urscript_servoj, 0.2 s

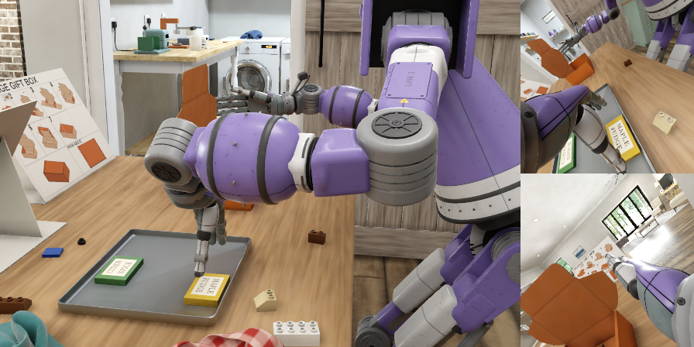R joints 10 41 25 100 117 -44 8, 476 -344 952, 38 90 -20, 93 -37 6, 29, tips 56 104 74, 27 143 96, 4 153 102, -18 145 97. L joints 27 69 -5 99 106 -82 -81, 370 350 855, -1 -1 -100, -2 100 -1, 96, tips 15 13 123, 21 -106 124, 4 -107 125, -13 -107 121. Torso joints 416. Base. Camera 129 1193 1248, 18 -94 -29, -98 -19 1
servoj([0.1751, 0.7237, 0.4348, 1.7507, 2.0346, -0.7615, 0.1450]) # right
rq_move(177) # right
set_thumb([0.056, 0.104, 0.074]) # right
set_index([0.027, 0.143, 0.096]) # right
set_middle([0.004, 0.153, 0.102]) # right
set_ring([-0.018, 0.145, 0.097]) # right
servoj([0.4726, 1.2102, -0.0837, 1.7355, 1.8531, -1.4328, -1.4190]) # left
rq_move(0) # left
set_thumb([0.015, 0.013, 0.123]) # left
set_index([0.021, -0.106, 0.124]) # left
set_middle([0.004, -0.107, 0.125]) # left
set_ring([-0.013, -0.107, 0.121]) # left
set_torso([0.416])
set_base([0.000, 0.000, 0.0000])

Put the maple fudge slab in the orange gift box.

servoj([0.4757, 1.1873, -0.1034, 1.7150, 1.8313, -1.4248, -1.4392]) # left
set_middle([0.004, -0.106, 0.125]) # left
